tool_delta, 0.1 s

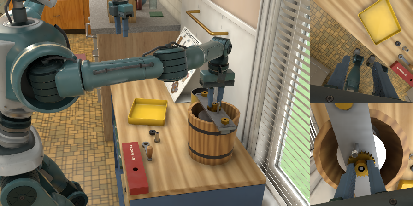R 218 572 1101, 0 100 0, -98 0 -20, 21. L -133 407 1406, 1 100 0, 63 0 -78, 40. Base. Camera 786, 0 46 89, 100 -1 0

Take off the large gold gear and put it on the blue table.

R500500494500500500479 L500500500
